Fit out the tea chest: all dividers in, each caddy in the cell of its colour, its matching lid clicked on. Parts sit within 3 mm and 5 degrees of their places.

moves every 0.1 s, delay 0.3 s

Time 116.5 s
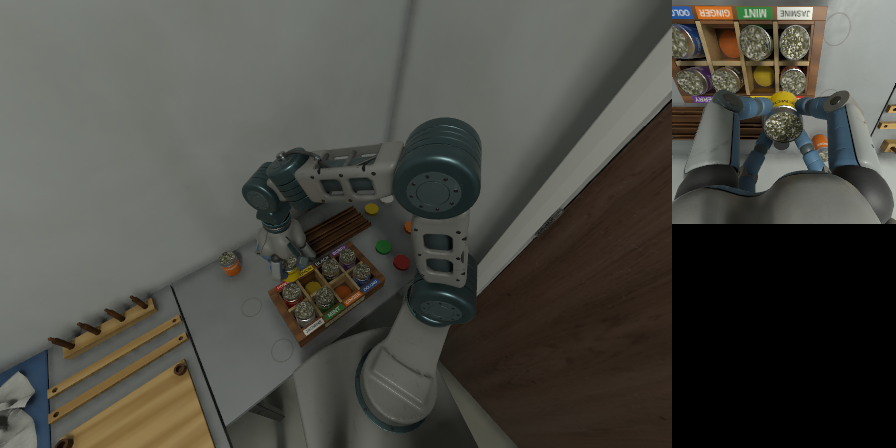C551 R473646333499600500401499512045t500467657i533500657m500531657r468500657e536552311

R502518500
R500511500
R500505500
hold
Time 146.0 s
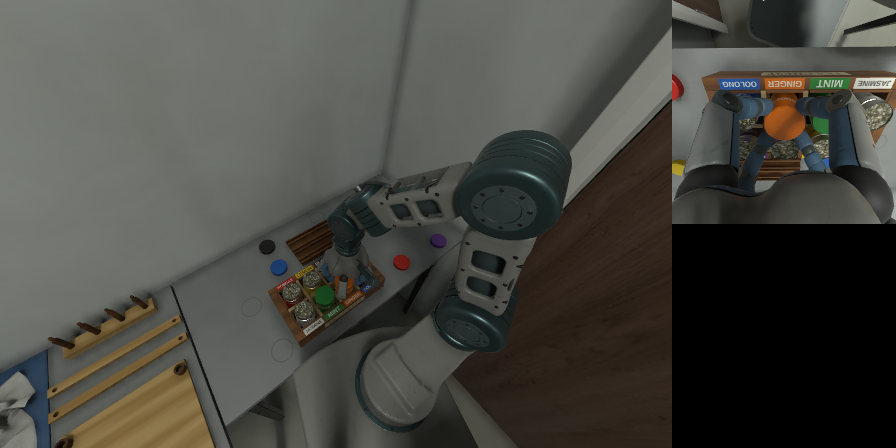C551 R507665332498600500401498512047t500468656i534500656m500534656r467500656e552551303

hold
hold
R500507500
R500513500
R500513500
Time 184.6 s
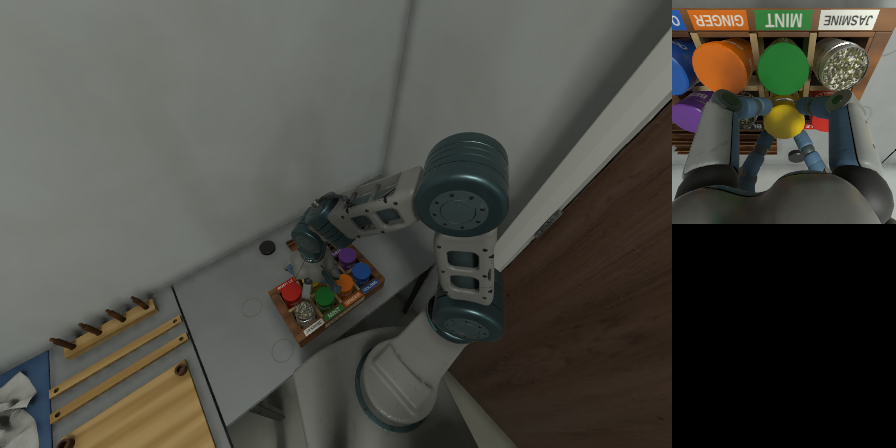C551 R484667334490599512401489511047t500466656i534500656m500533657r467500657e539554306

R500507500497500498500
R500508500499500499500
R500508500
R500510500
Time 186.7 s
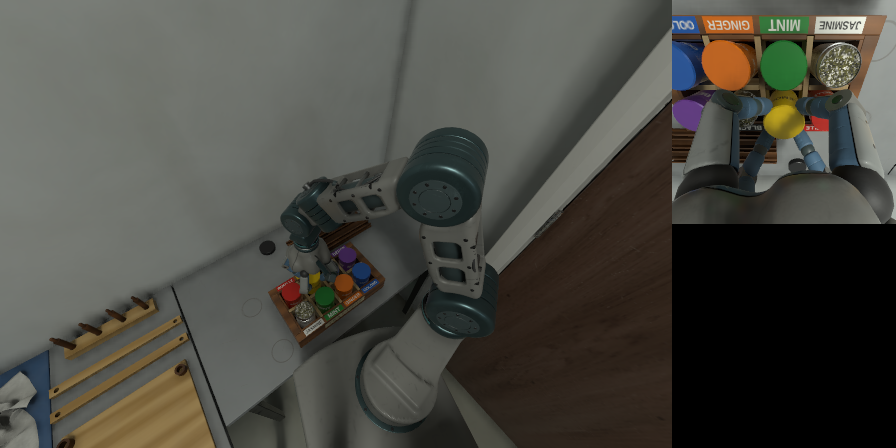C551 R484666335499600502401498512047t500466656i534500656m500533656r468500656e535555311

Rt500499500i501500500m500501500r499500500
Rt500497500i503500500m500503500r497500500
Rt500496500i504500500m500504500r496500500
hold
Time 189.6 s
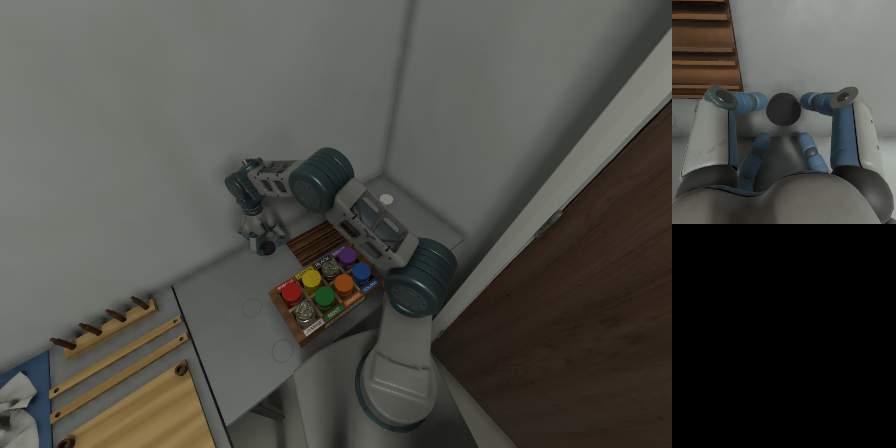C551 R440680373500600500401500512066t500458657i542500657m500542658r458500657e495582339

R501512500
R501516499
R501516500t500504500i495500500m500494500r504500500
R500511500
R500506500t500504500i495500500r504500500
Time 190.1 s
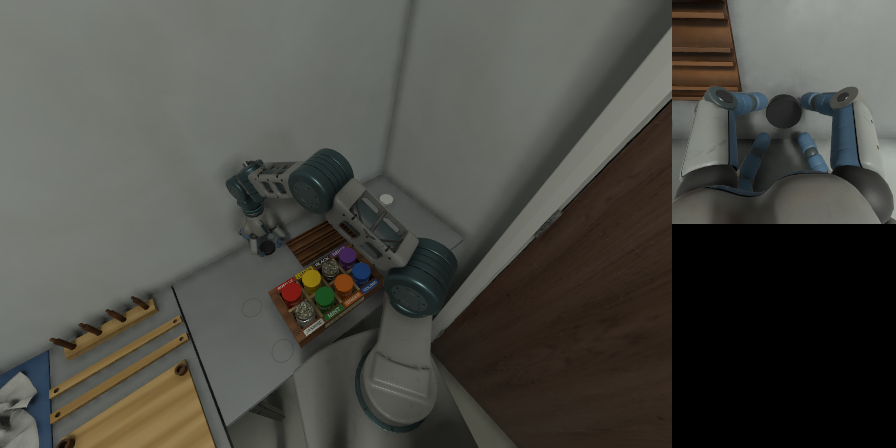C551 R440682373500600500401500512066t500458657i542500657m500542658r458500657e494583339

Rt500504500i495500500m500494500r504500500
Rt500504500i495500500m500495500r504500500
Rt500504500i495500500m500494500r504500500
R501502500t500499500i499500500m500499500r504500500
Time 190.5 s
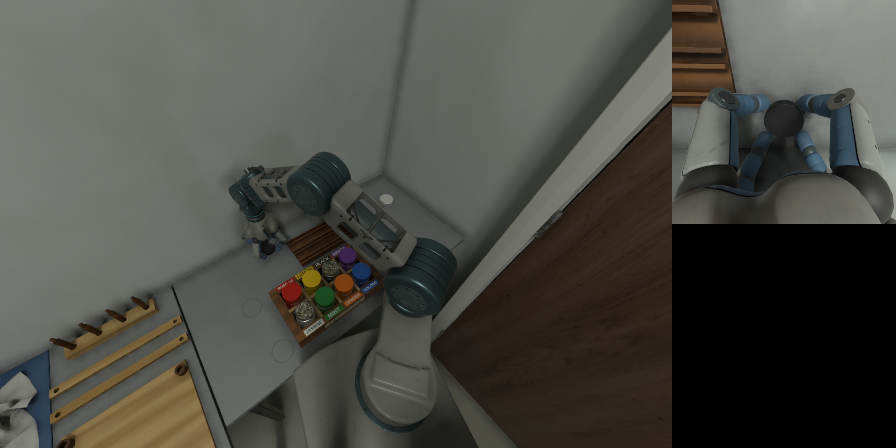C551 R440687373500600500401500512057t500461657i538500657m500538658r461500657e493585340

Rt500508497i486500495m500485495r513500496
R503498499t500517493i473500488m500472487r526500489
R505492498t500525489i462500480m500462479r536500481
R512484493501500500500i464500481m500464481
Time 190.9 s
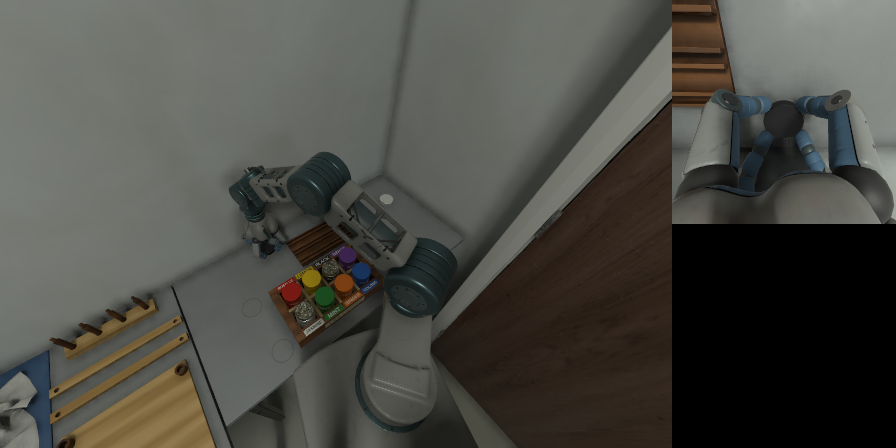C551 R440686373499600500401499512052t500464657i535500658m500535658r464500657e493585340

R523479487501500501500
R534476482502500501500
R541476479502500501500
R544478476502500502500
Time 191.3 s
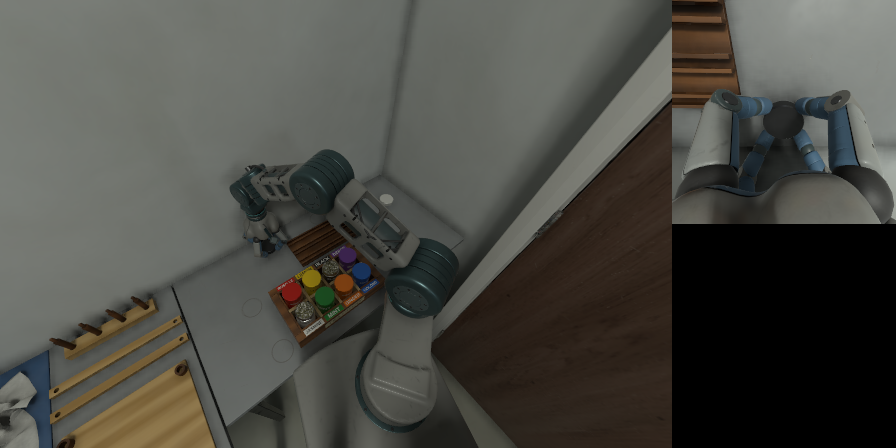C551 R443683372500600501401500512047t500466656i533500657m500533657r467500657e496582338

R544478476502500502500e545474472
R545478476502500501500
R544477476502500501500
R544478476502500501500
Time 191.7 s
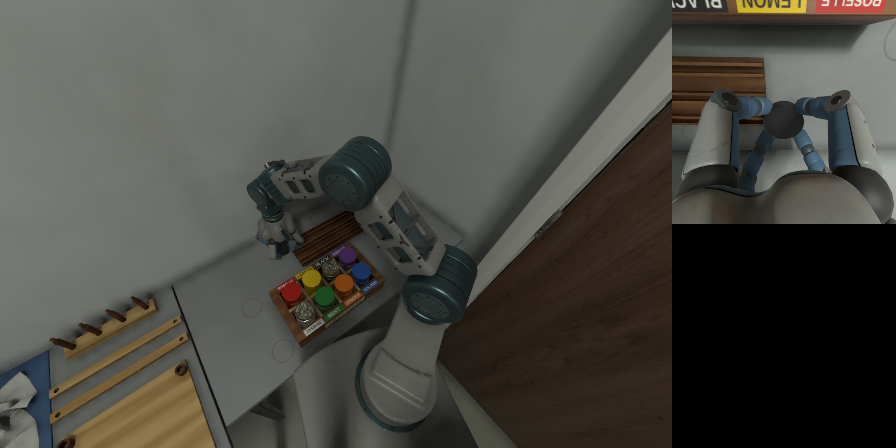C551 R459674364497600504401496512047t500466656i533500657m500533657r467500657e512569330

R544478476502500501500
R542480478501500501500
R538482480501500501500
R531489484501500501500
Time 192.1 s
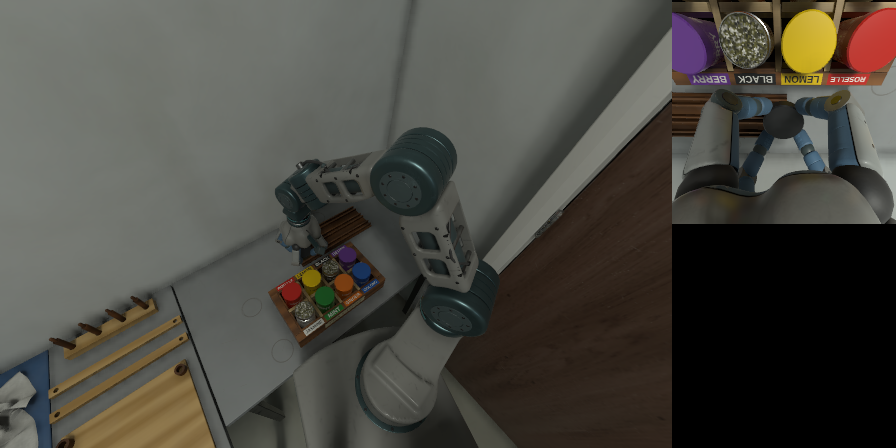C551 R477664355494599508401493512047t500466656i533500657m500533657r467500657e531558317

R522497488
R512503494500500500500
R504505498
R501504499
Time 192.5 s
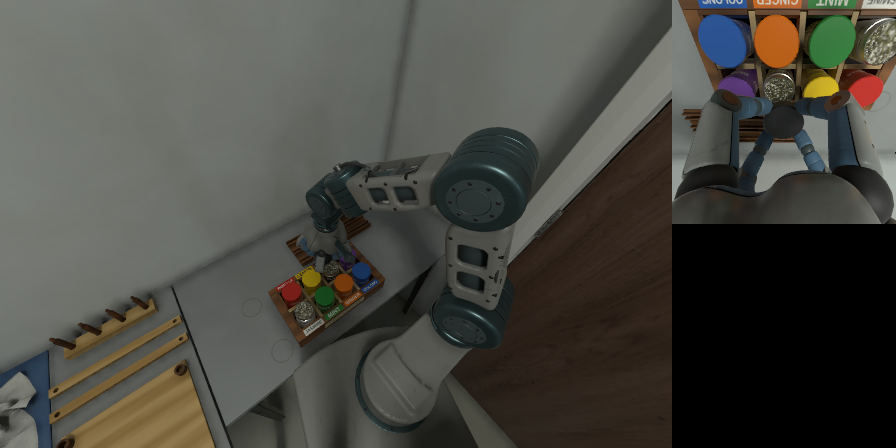C551 R493657347491599511401490511047t500466656i533500657m500533657r467500657e548552306

R500502500
hold
hold
hold
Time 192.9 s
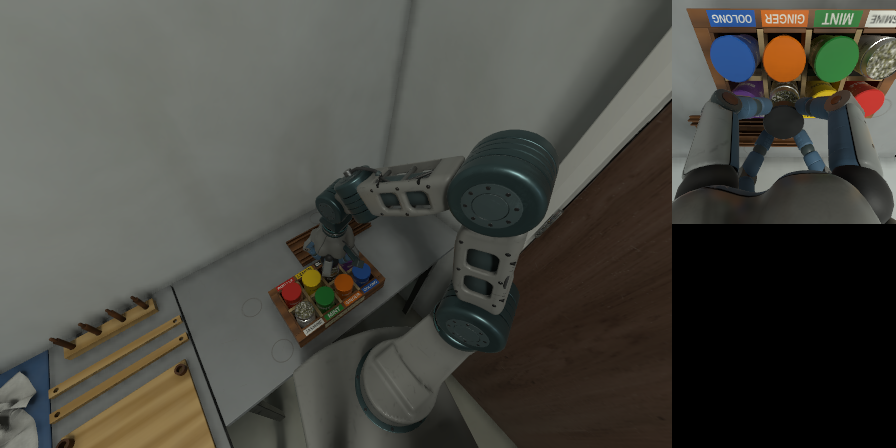C551 R497659345491599511401490511047t500466656i533500657m500533657r467500657e550551304

R502510497499500500500
R504520494499500501500
R503519495
R501511499
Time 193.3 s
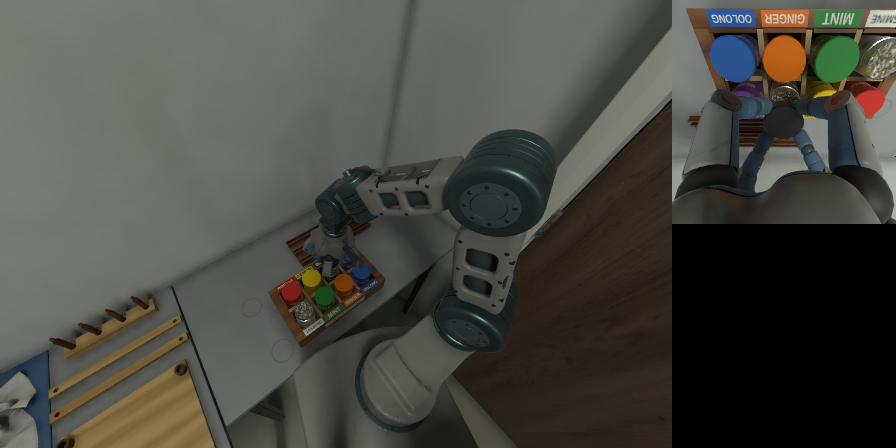C551 R497659345491599511401490511047t500466656i533500657m500533657r467500657e550551304

R499506502
R497503504499500499500t500522491
R497502504495500497500
R498504503492500494500
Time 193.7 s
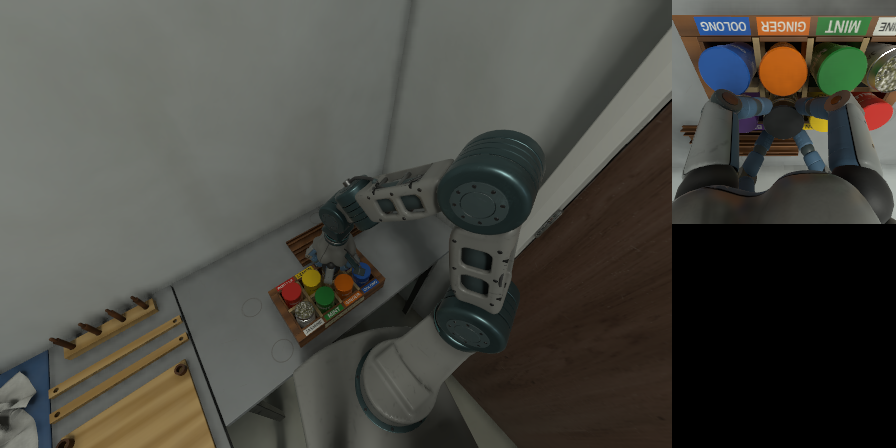C551 R498665344491599510401489511047t500466656i533500657m500533657r467500657e547553306

R499505502492500494500
R499505500494500496500
R500506500
R500508500
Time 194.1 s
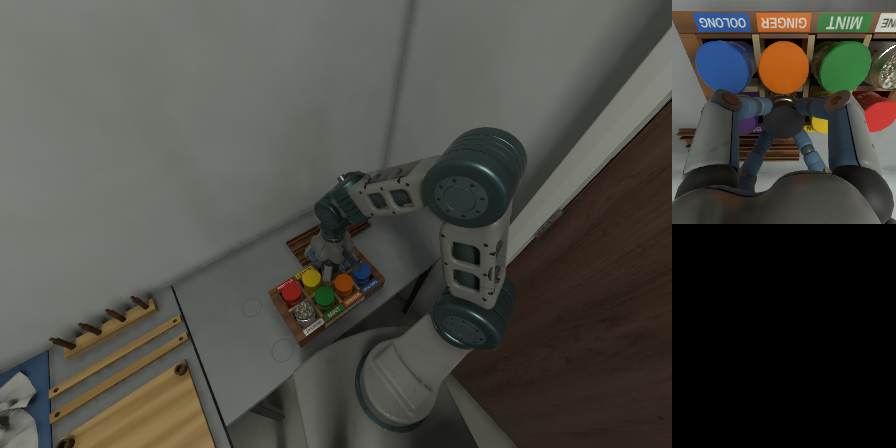C551 R497667345495600504401495512047t500466656i533500657m500533657r467500657e544554310

R500509500
R501510500
R501511500
hold
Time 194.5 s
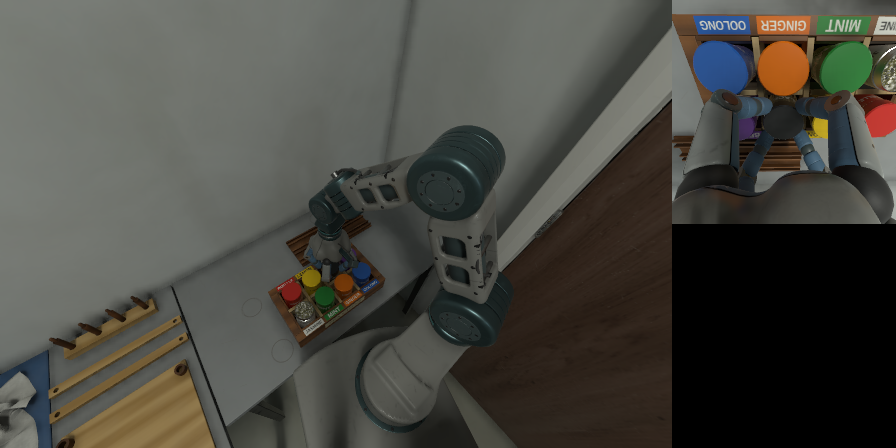C551 R497669345499600499401499512047t500466656i533500657m500532657r467500656e540555314

R500506500
R500501500
R500494500
R500489500
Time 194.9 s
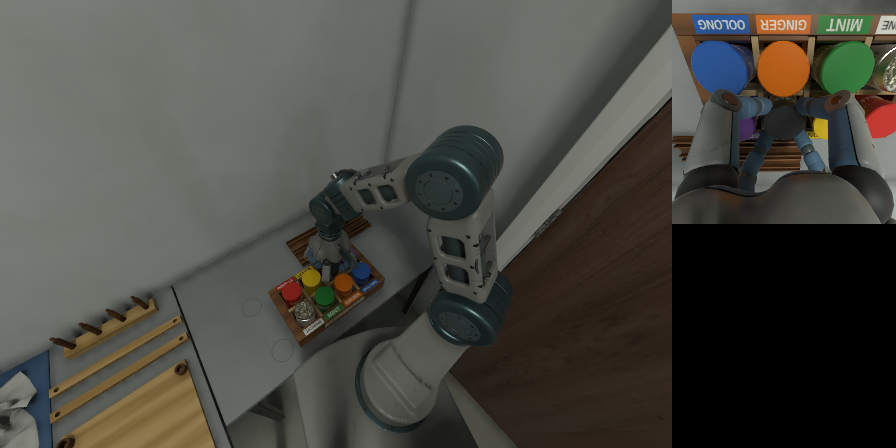C551 R496669345498600499401498512047t500466656i533500657m500532657r467500656e540556314

R500488500
R500491500
R500495500
hold
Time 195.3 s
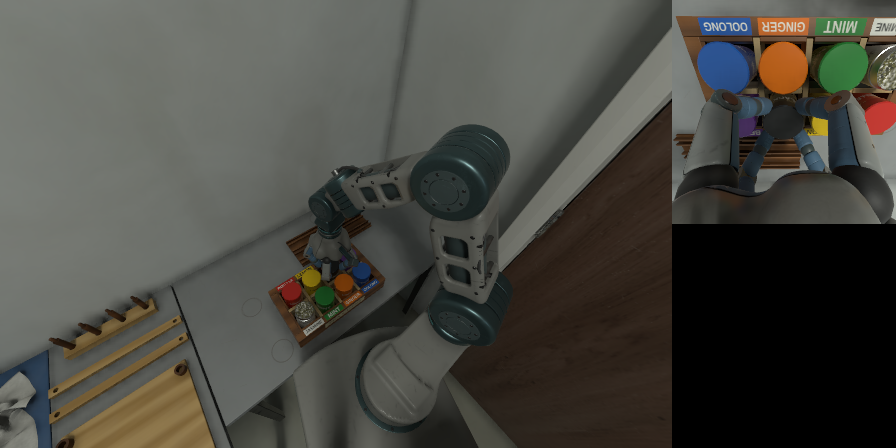C551 R497666345499600499401499512047t500466656i533500657m500532657r467500656e541555313

hold
hold
R500506500
R500511500e495507502
R500512500
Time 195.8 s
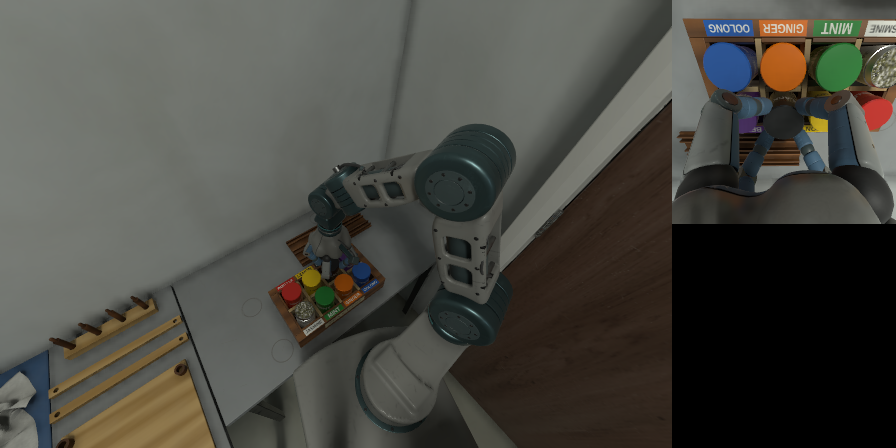C551 R497665345499600499401499512047t500466656i533500657m500532657r467500656e542554312

R500508499t500517493i472500487m500472487r526500488
Rt500506498i490500497m500490497r509500497
Rt500499500i501500500m500501500r499500500
Rt500497500i503500500m500503500r497500500
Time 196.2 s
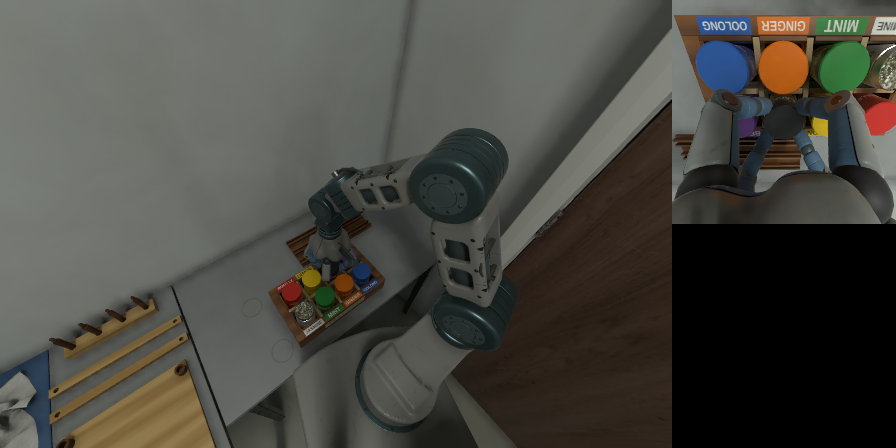C551 R497668345499600499401499512047t500466656i533500657m500532657r467500656e541556313

Rt500496500i504500500m500504500r496500500
hold
hold
Rt500499501i503500500m500504500r498500500
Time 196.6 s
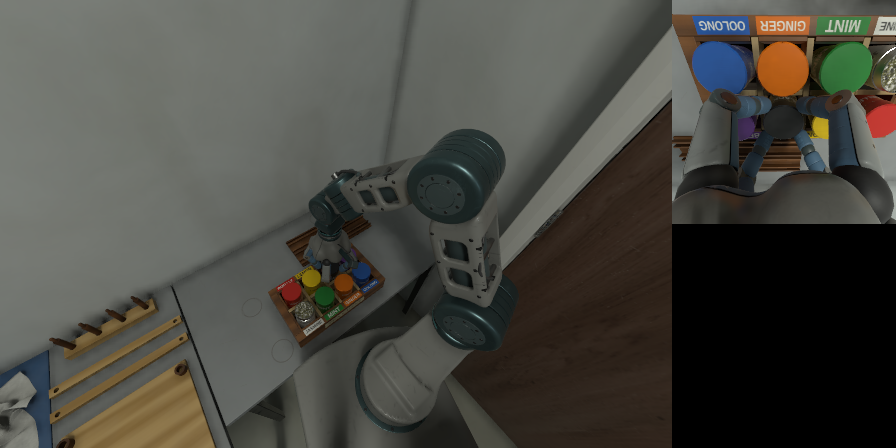C551 R497669345499600499401499512053t500463656i536500657m500535657r464500657e541556313

R500496501t500498501i503500500r497500501
R501489501i503500500
R504481507m500502500
R510476516
R517479527500500499500r499500500
R523487537t500499500
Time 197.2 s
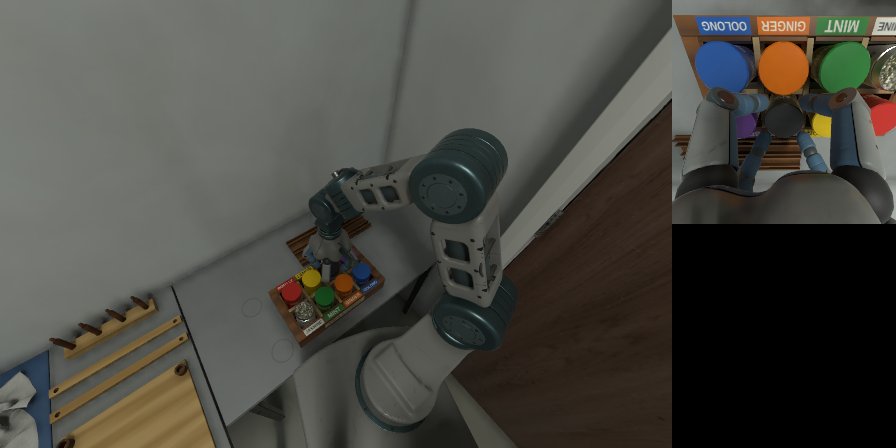C551 R497667345499600499401499512061t500460657i540500657m500540657r460500657e542556312

R526495543i501500500m500501500r499500500
R528502545
R528506545
R528509545
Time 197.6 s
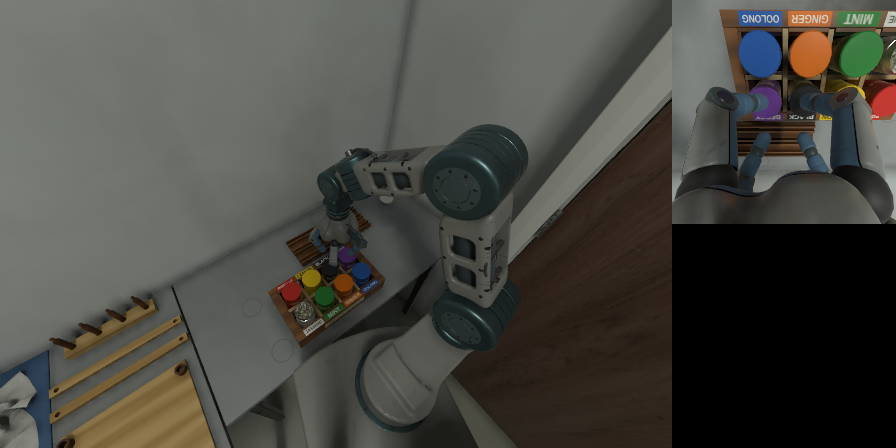C551 R503659355499600499401499512063t500459657i541500657m500541657r459500657e546554314

R528510545t500499500r499500500
R528511545
R528510544
R527510544502500499500e505520527
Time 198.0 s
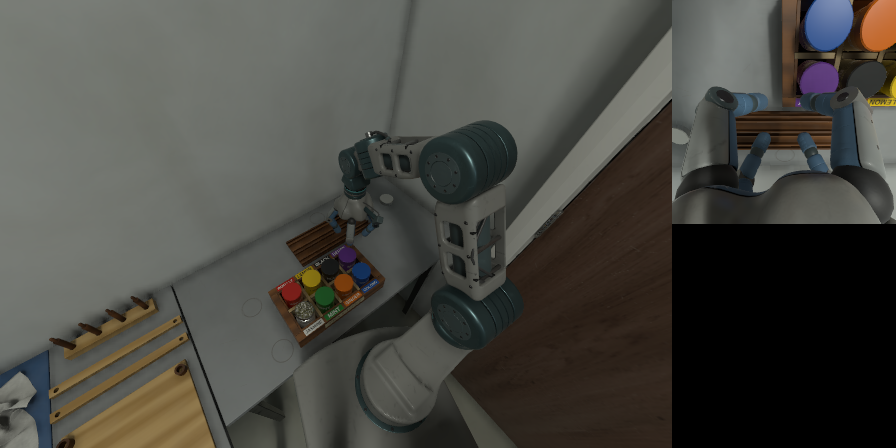C551 R514661374499600498401500512064t500459657i542500657m500542657r458500657e547558324

R527510544
R528511545
R527511545
R527511545
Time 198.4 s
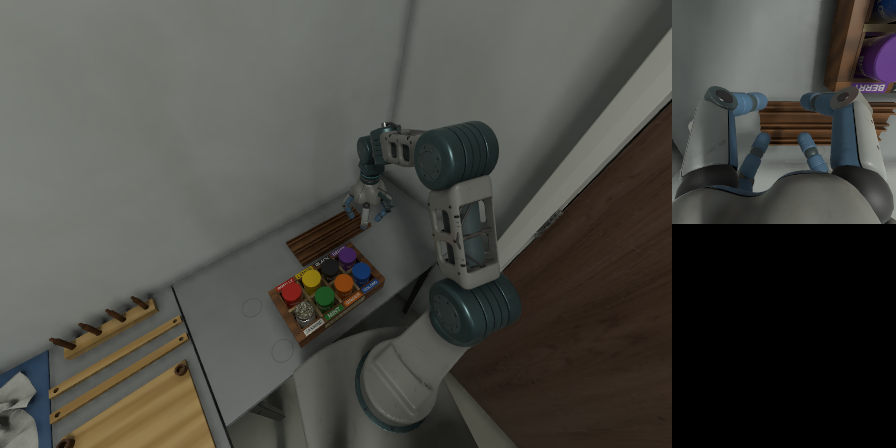C551 R525665393500600498401500512065t500458657i542500657m500542657r458500657e549565336

R527510544
R527511545
R525511542
R522512537
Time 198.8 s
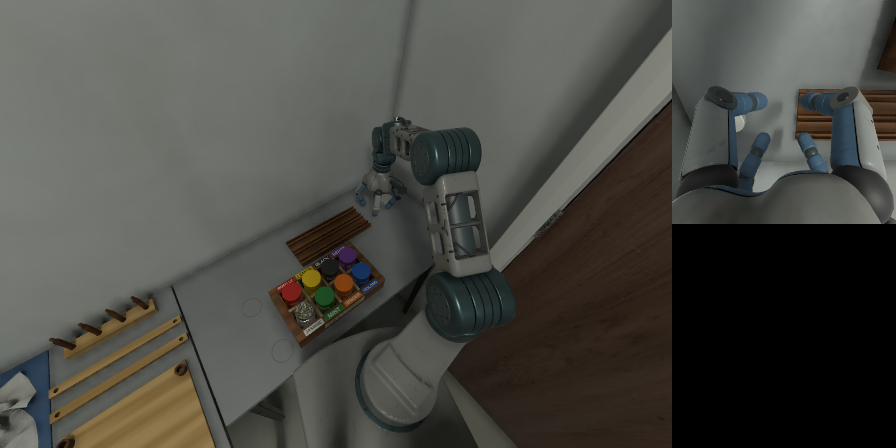C551 R536670412500600499401500512065t500458657i542500657m500542657r458500657e551575349

R517512529
R510512519
R504510510
R501507504
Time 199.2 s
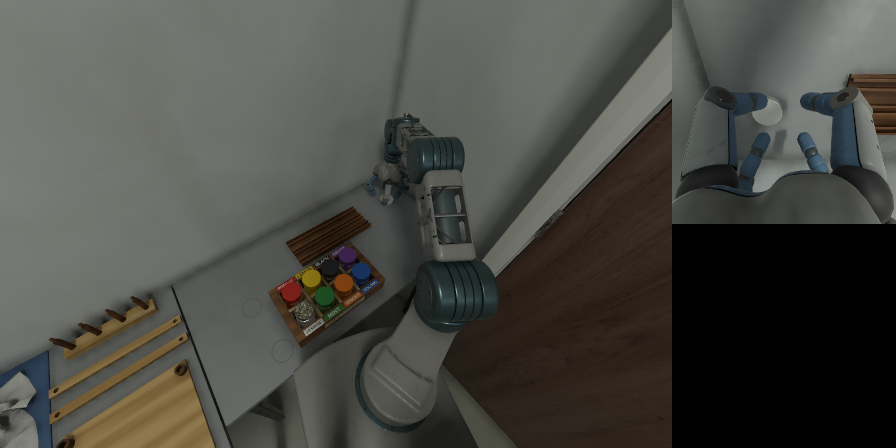C551 R547674430500600499401500512065t500458657i542500657m500542657r458500657e552587362

hold
R500501500
hold
hold
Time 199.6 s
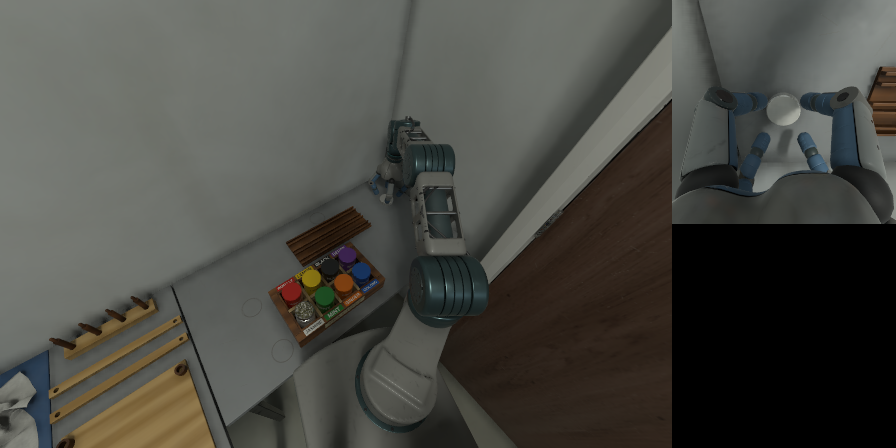C551 R550679435500600499401500512065t500458657i542500657m500542657r458500657e552593366

R500507500
R501513499
R501517499
R500515500t500504500i496500500m500495500r505500500
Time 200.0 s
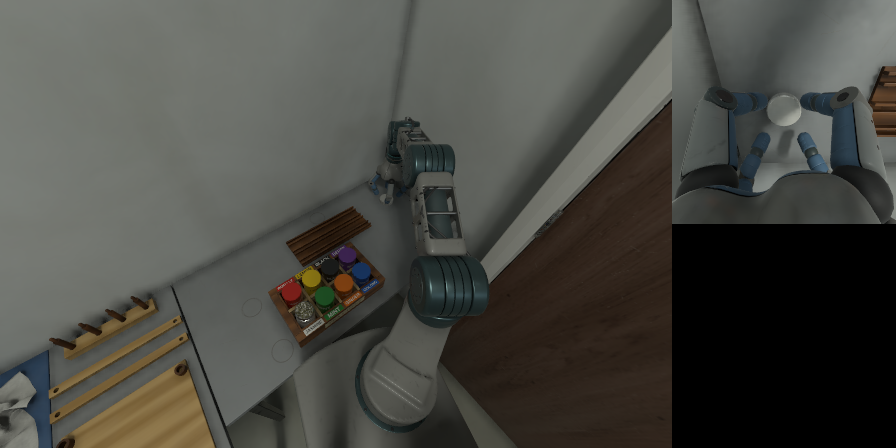C551 R550679435500600500401500512065t500458657i542500657m500542657r458500657e552593366

R499511500
R500506500i496500500r505500500
R500502500t500504500i496500500m500495500r505500500
Rt500504500i496500500m500495500r505500500
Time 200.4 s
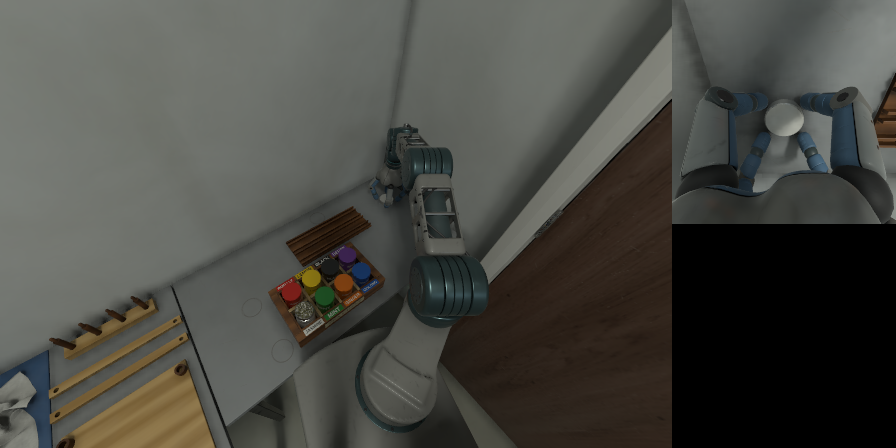C551 R550686435500600499401500512062t500459657i541500657m500540657r459500657e552596367

R500501500500500500500i496500500r505500500
Rt500499500i499500500m500500501r505500500
Rt500508498i487500496m500487496r513500496
Rt500517493i473500489m500473488r527500488
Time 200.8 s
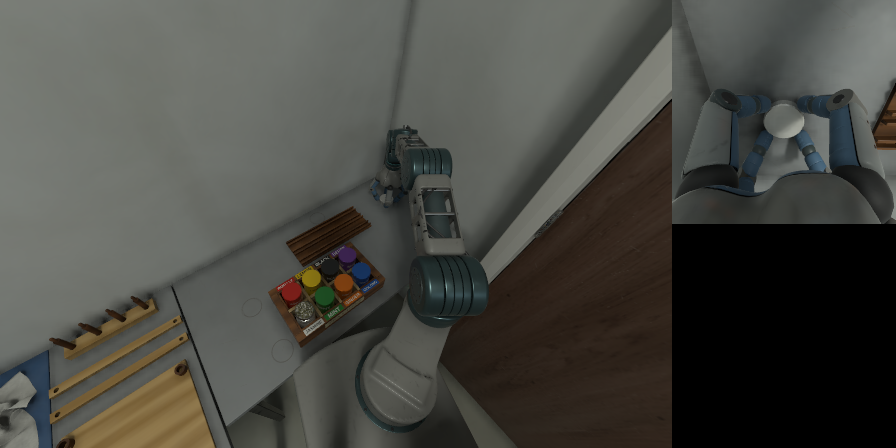C551 R550686435500600500401500512053t500464657i536500657m500536658r464500658e552597368

Rt500525489i463500481m500462480r536500480
R500497499m500464481r535500481
R500489499e502497496
R497478495t500522490
R493469487
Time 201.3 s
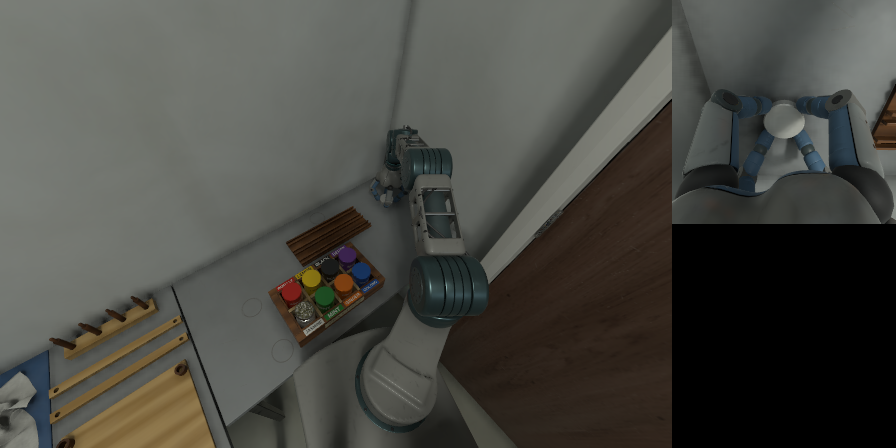C551 R550686435500600500401500512048t500466656i535500657m500533657r467500657e552597368

R486466477501500500500
R480468467501500501500
R476474460
R473480456500500501500
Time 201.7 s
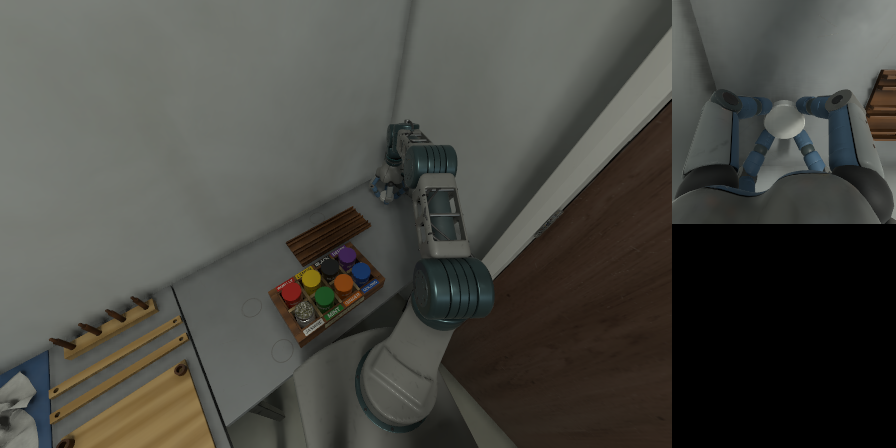C551 R548679433500600500401500512048t500466656i535500657m500533657r468500657e553591364

R472486454501500501500
R472490453
R472492452500500502500
R471494453
